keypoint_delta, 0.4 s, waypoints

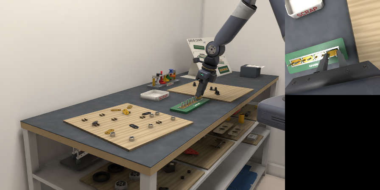R 276 334 1322, -23 96 16, 59 0 81, 31. Base. Camera 381, 0 25 97, 100 -1 0

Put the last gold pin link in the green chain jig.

R498504499518501524482501475 B500500500
